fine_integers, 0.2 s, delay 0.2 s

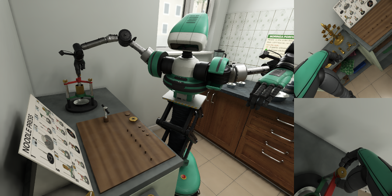R 376 -721 234, 0 0 -100, -50 -87 0, 30, tips 16 25 124, 23 69 125, 6 69 125, -10 43 56, -22 42 51. L 323 412 321, 1 0 -100, -87 50 -1, 96, tips 15 12 123, 21 -106 124, 4 -106 125, -13 -107 122, -28 -104 102. Base. Camera 1003 339 539, -77 -51 -39, -57 82 5
37600,-72111,23430,30330,-8136,40,2956,1577,2471,12430,2326,6943,12518,639,6911,12498,-1034,4285,5575,-2179,4181,5081,32250,41171,32101,-15715,27149,-67,9600,1507,1200,12309,2110,-10566,12424,398,-10620,12530,-1253,-10690,12154,-2814,-10438,10221,0,0,0

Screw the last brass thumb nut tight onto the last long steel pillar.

37487,-72029,23422,31351,2236,-9,3106,1576,2375,12430,2321,6955,12516,638,6967,12496,-1025,4104,6147,-2145,4009,5569,32189,41146,32131,-15710,27138,-69,9600,1506,1198,12309,2112,-10565,12424,395,-10618,12530,-1256,-10691,12154,-2815,-10437,10222,3,-9,0
